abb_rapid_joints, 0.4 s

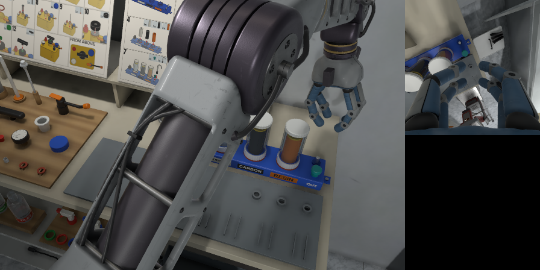R joints 18 43 65 -14 76 97, 911 -263 226, -13 -20 -97, -35 -91 23, 23, tips 18 -19 146, 18 19 147, -18 19 147, -18 -19 147. Torso joints 392. Camera 287 -162 748, 66 21 -72, 32 -95 2
MoveAbsJ [18.0,43.4,65.3,-13.6,75.5,97.3], vmax, fine, tool0;
g_MoveTo 22.6;
Set_thumb [18.4,-19.2,146.3];
Set_index [18.4,19.4,146.8];
Set_middle [-18.4,19.3,146.7];
Set_ring [-18.4,-19.2,146.9];
Set_torso [391.6];

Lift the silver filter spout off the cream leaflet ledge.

MoveAbsJ [10.2,40.5,70.2,-23.5,77.2,74.4], vmax, fine, tool0;
g_MoveTo 20.8;
Set_thumb [18.4,-18.2,147.3];
Set_index [18.4,19.0,146.8];
Set_middle [-18.4,18.8,146.4];
Set_ring [-18.4,-18.4,146.9];
